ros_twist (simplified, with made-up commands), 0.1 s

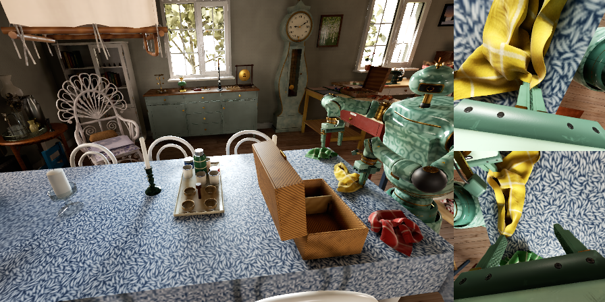R 497 -113 171, -1 17 -98, 99 11 1, 90. L 400 62 27, 1 -1 -100, -100 -1 -1, 2. Base. Camera 1156 922 683, -6 -90 -44, -100 9 -3

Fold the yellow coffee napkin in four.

right_twist: {linear: {x: 0.036, y: 0.076, z: -0.101}, angular: {x: 0.43, y: 0.13, z: 0.53}}
right_gripper: {position: 0.053}
left_twist: {linear: {x: 0.000, y: 0.000, z: 0.000}, angular: {x: 0.00, y: 0.00, z: 0.00}}
left_gripper: {position: 0.001}
cmd_vel: {linear: {x: 0.000, y: 0.000}, angular: {z: 0.00}}
